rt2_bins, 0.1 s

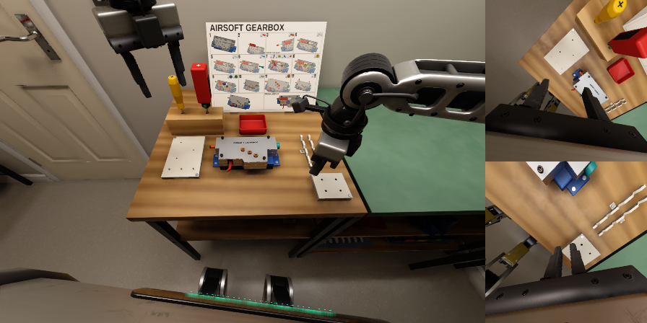R 378 -143 103, 1 0 -100, 92 -39 1, 16. L 436 202 258, -1 -1 -100, 68 -73 0, 64. Base. Head 6 52. Camera 114 8 438, 61 6 -79, 11 -99 0

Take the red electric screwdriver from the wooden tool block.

0 125 125 128 128 128 128 219 150 125 131 128 128 108 106 128 128 128 128 128
